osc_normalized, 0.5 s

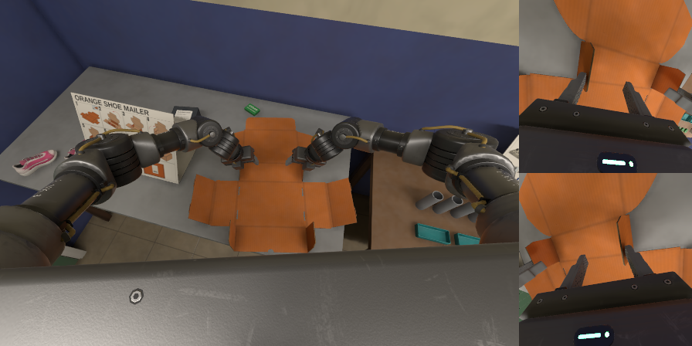R 556 -172 107, 27 26 -93, -7 -96 -29, 68. L 570 24 107, 24 -30 -93, -7 -96 29, 68. Base. Camera 116 -3 843, 48 -2 -87, -5 -100 0

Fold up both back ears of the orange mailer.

[0.012, 0.244, -0.313, 0.267, -0.029, -0.009, 0.46, -0.016, -0.243, -0.311, -0.266, 0.024, 0.005, 0.46, 0.000, 0.000, 0.000]
